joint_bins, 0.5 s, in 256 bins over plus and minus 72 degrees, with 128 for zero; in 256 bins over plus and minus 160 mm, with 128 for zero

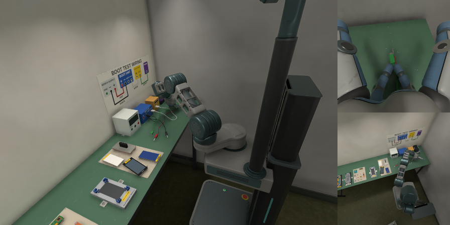R joints -47 78 50 74 43 27 169, 533 -335 34, -6 -67 -74, -66 58 -48, 120, tips 0 -126 136, 123 0 138, 0 13 158, -14 0 159. Torso joints 540. Base. Camera 6 752 635, 42 -76 -49, -89 -44 -9

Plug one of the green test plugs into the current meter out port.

129 127 124 127 130 132 124 167 128 128 128 128 128 128 128 128 128 128 128 128 128 128 128 128
